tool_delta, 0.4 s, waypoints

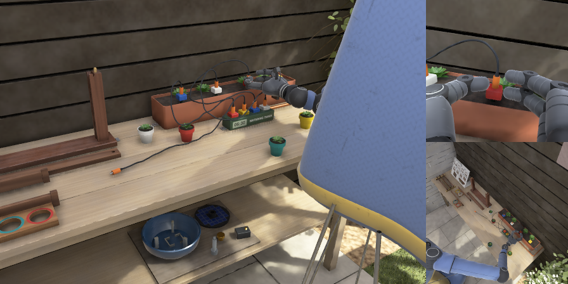R 179 532 1589, -58 -2 82, 82 -8 57, 23, tips 0 -24 159, 15 22 160, -15 22 160. Base. Camera 687, 1 47 88, 100 -2 0

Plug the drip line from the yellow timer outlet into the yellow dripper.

R511500487500500500501t500500500i500501500m500500500 B500500500
